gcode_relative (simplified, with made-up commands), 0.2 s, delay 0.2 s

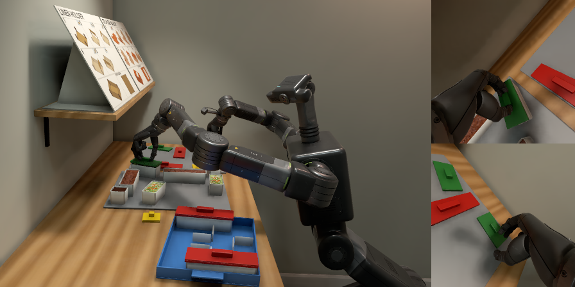R 474 -451 912, 0 0 -100, 49 -87 0, 36, tips 14 21 125, 24 72 126, 6 73 126, -10 40 66, -22 39 60. L 682 -60 932, 0 0 -100, -99 14 0, 27, tips 16 -24 124, 23 -66 125, 7 -66 125, -10 -43 56, -22 -41 51. Base. Camera 281 1279 1365, 10 -96 -25, -99 -12 7

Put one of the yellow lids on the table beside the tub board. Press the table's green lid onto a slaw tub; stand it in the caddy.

T1 G91 G1 X-0.9 Y0.2 Z0.6
T2 G91 G1 X-0.8 Y-0.1 Z-10.0 A0.0 B0.0 C0.0 S11.6
T2 M100 (thumb) -0.9 -1.0 -0.8
T2 M100 (middle) -0.6 -1.5 1.7
